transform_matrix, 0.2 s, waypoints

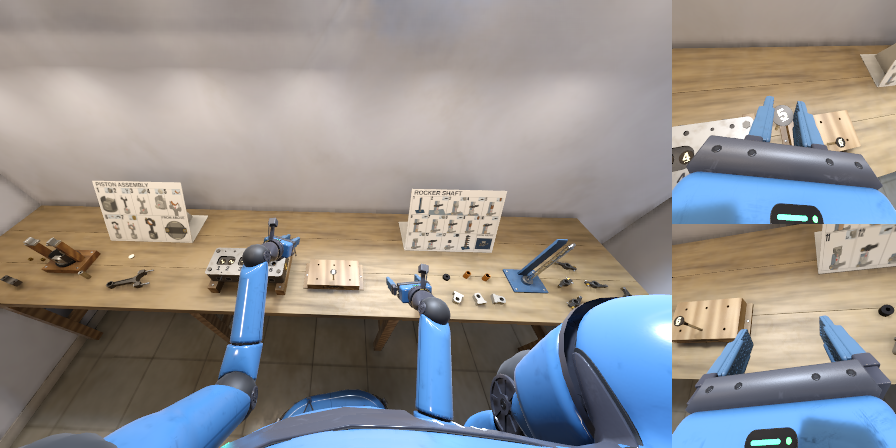R 461 -308 168, 76 -4 -65, -5 -100 0, 94. L 651 75 235, 71 -38 -60, -47 -88 0, 29. Base. Camera 109 -12 905, 66 -10 -74, -15 -99 0
right matrix: 0.650 -0.049 0.758 0.461 -0.033 -0.999 -0.037 -0.308 0.759 -0.001 -0.651 0.168; gripper: 0.094
left matrix: 0.528 -0.472 0.706 0.651 -0.280 -0.882 -0.380 0.075 0.801 0.003 -0.598 0.235; gripper: 0.029
base: 0.000 0.000 0.000

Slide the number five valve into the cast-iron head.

right matrix: 0.650 -0.050 0.758 0.461 -0.032 -0.999 -0.038 -0.308 0.759 0.000 -0.651 0.168
left matrix: 0.548 -0.377 0.747 0.653 -0.223 -0.926 -0.305 0.129 0.806 0.001 -0.591 0.235; gripper: 0.020
base: 0.000 0.000 -0.001
